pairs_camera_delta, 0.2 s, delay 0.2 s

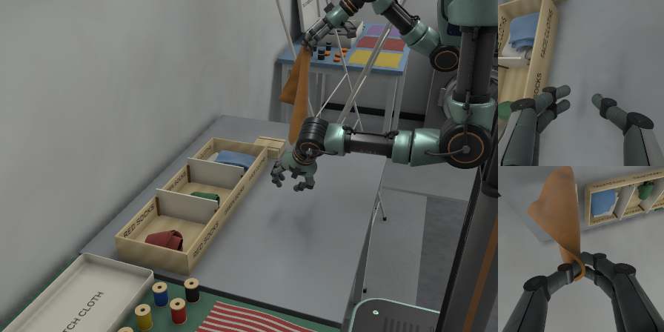R 187 -382 1512, -69 59 41, -35 22 -91, 0, tips 0 -7 145, 12 6 146, -12 7 146. L 108 47 1305, -17 49 86, 91 41 -5, 30, tips 0 24 146, 12 -23 147, -12 -23 147. Base. Camera 800, -1 -87 -50

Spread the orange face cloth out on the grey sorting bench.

R: position x=-12 y=+2 z=+6 rotation rx=-0.2 ry=+0.3 rz=-0.4 thumb thumb_x=+0 thumb_y=+5 thumb_z=-2 index index_x=+0 index_y=-3 index_z=-1 middle middle_x=+0 middle_y=-5 middle_z=-2 | L: position x=-9 y=+2 z=+5 rotation rx=-0.1 ry=+0.2 rz=-0.4 grip=+1 thumb thumb_x=+0 thumb_y=-1 thumb_z=+0 index index_x=+0 index_y=+0 index_z=+0 middle middle_x=+0 middle_y=+0 middle_z=+0 | base forward=-18 left=+0 turn_left=-0.4
